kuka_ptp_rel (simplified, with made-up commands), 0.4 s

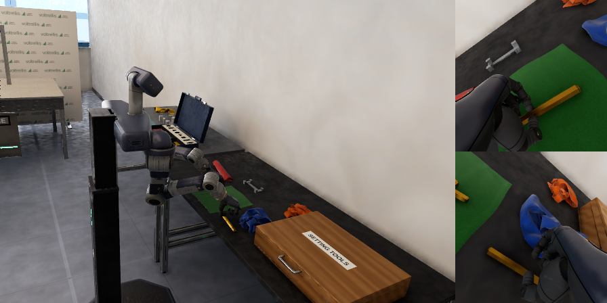R joints -71 33 97 121 -13 -83 -37, 424 -225 887, 0 0 -100, 100 -3 0, 13, tips 17 27 106, 17 67 108, 6 43 74, -10 41 66, -22 39 59. L joints 32 51 -89 106 20 -81 74, 468 28 891, 0 -15 -99, -100 -3 1, 2, tips 19 -33 107, 20 -57 108, 6 -45 63, -10 -43 56, -22 -42 51. Torso joints 597. Base. Camera -312 -1577 1799, 43 83 -35, 90 -43 8

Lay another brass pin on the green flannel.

R: PTP_REL {A1 1.00, A2 -0.92, A3 1.08, A4 -0.51, A5 1.71, A6 0.14, A7 -0.93}
L: PTP_REL {A1 -2.12, A2 -0.82, A3 0.20, A4 -1.42, A5 -1.16, A6 0.30, A7 1.08}
L: GRIP(0.0)
